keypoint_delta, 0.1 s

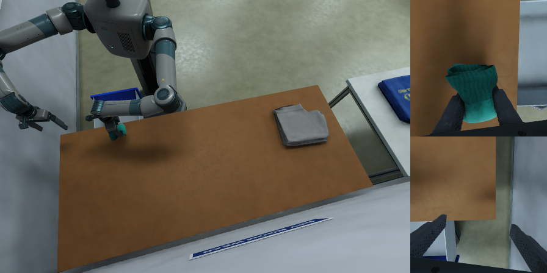R -805 1052 480, 0 100 0, -100 0 -7, 124. L -473 1131 500, 0 100 0, -34 0 94, 43. Base. Camera 2034, 3 92 39, 100 -4 0

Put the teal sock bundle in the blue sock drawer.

R500500500 L500499501501501495498501503 B495497500
